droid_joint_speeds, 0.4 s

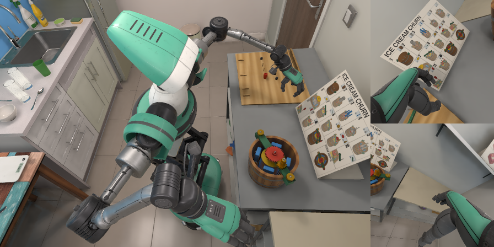R joints 73 101 -22 114 -78 94 -160, 348 -414 431, 0 0 -100, 100 -1 0, 96, tips 15 -12 123, 21 106 124, 4 106 125, -13 107 122, -28 104 102. L joints 106 80 -107 104 85 -45 9, 525 359 139, 1 -1 -100, -96 29 -1, 45, tips 15 -17 124, 24 -77 126, 6 -77 125, -10 -40 66, -22 -40 59. Torso joints 268. Base. Camera 368 -540 1004, -29 53 -80, 94 32 -13

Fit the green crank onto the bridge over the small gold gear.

[0.00, 0.01, -0.01, 0.00, 0.00, -0.01, 0.00, 0.00, 0.000, 0.000, 0.000, 0.000, 0.000, 0.000, 0.000, 0.000, 0.000, 0.000, 0.000, 0.000, 0.000, 0.000, 0.000, 0.05, -0.02, -0.21, -0.31, -0.32, 0.07, 0.59, 0.53, 0.000, 0.000, 0.000, 0.000, 0.000, 0.000, 0.000, 0.000, 0.000, 0.000, 0.000, 0.000, 0.000, 0.000, 0.000, 0.001, 0.000, 0.000, 0.000]
